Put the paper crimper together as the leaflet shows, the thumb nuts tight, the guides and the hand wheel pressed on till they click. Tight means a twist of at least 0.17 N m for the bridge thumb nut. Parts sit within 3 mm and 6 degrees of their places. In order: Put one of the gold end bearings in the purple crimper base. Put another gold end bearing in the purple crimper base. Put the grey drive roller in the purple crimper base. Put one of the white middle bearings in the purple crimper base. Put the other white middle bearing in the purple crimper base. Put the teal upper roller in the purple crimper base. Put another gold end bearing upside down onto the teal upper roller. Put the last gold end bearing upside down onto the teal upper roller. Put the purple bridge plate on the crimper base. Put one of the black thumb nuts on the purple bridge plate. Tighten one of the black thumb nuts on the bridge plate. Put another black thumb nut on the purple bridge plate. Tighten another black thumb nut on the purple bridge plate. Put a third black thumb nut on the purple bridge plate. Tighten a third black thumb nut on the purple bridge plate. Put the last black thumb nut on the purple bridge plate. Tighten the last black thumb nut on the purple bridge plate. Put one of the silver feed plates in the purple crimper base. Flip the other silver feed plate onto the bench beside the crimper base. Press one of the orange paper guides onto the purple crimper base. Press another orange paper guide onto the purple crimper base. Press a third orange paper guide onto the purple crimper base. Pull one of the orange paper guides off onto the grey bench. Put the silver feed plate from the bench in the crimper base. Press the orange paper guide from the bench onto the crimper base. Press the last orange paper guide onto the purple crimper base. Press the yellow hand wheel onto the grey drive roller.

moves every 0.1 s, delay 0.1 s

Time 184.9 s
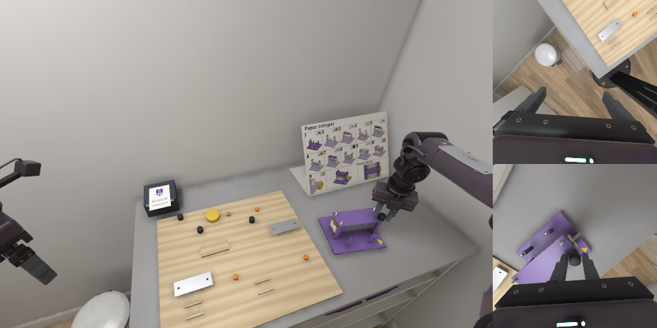C540 R612658371500600500595500467028e606567301 L403600302500600500589499455110e384513231

R500499498500441500500
R499499498500441500500
R499499498500442500500
R499498499501442500500
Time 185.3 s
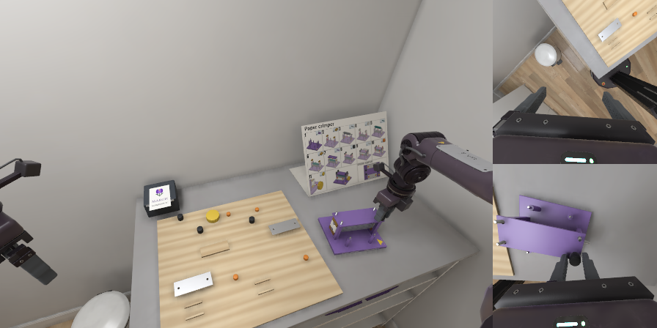C540 R613658371499600500585501553028e606565301 L403600302500600500589500455110e384513231

R499498499501442500500
R500499498500442499500
R499499498500441499500
R499499498500441500500e496493505
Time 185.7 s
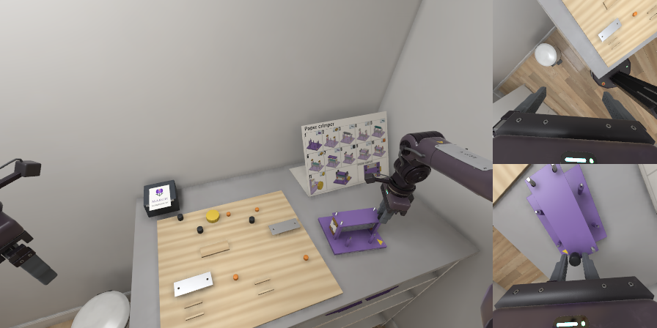C540 R613658371500600500513500599028e606563302 L403600302500600500589499455110e384513231

R499498499500442500500
R499498499500442500500
R499499498500442500500
R499499498500442500500
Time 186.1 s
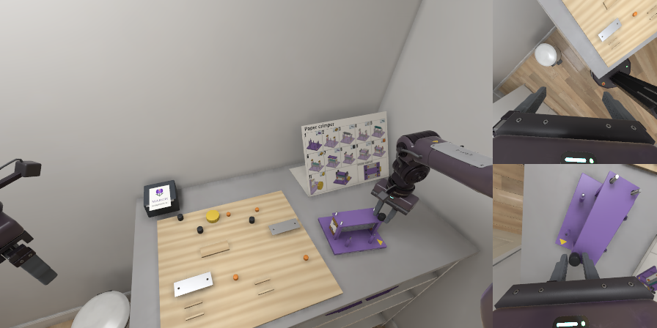C540 R613658371500600499431501572028e606561302 L403600302500600500589499455110e384513231

R500499498500442500500
R499499498500441501500
R499498499500441501500
R499498499501442500500
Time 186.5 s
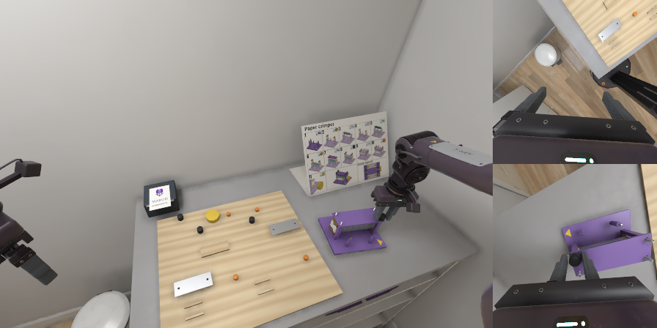C540 R613658371500600499400500492028e605559303 L403600302500600500589499455110e384513231

R499498499501455500484
R500499498500478500500
hold
hold
